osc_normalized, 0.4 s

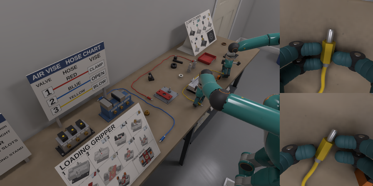R 436 -451 -1, 1 0 -100, -38 92 0, 24, tips 0 -22 129, 12 19 130, -12 18 130. L 506 -44 -1, 1 0 -100, 13 99 0, 12, tips 0 16 129, 12 -13 130, -12 -12 131. Base. Camera 375 885 884, 39 -63 -67, -86 -52 -1

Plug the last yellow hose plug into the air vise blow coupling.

[0.000, 0.000, 0.000, 0.000, 0.000, 0.000, 0.70, 0.000, -0.008, 0.001, 0.000, 0.010, 0.001, 0.000, -0.036, 0.000, 0.000, 0.000, 0.000, 0.000, 0.000, 0.000, 1.00, 0.000, -0.107, -0.077, 0.000, 0.088, -0.058, 0.000, 0.070, -0.054, 0.000, 0.000, 0.000]
